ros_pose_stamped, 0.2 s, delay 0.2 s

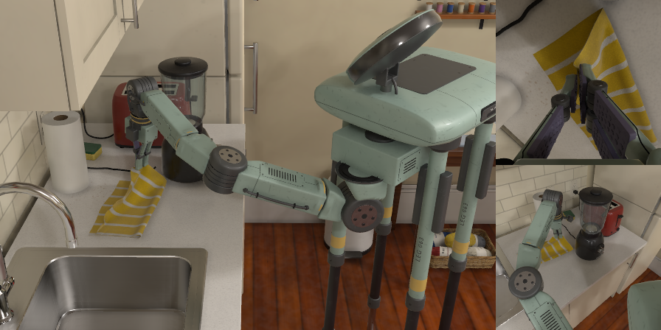R 470 -616 108, 1 -17 -99, -16 97 -17, 2. Camera 1412 792 1017, -62 -62 -48, -71 70 0
pose: {position: {x: 0.4703, y: -0.6160, z: 0.1078}, orientation: {x: 0.079, y: -0.993, z: 0.086, w: 0.003}}
gripper: {position: 0.0021}

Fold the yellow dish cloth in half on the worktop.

pose: {position: {x: 0.4704, y: -0.6157, z: 0.1069}, orientation: {x: 0.074, y: -0.993, z: 0.089, w: 0.003}}
gripper: {position: 0.0000}
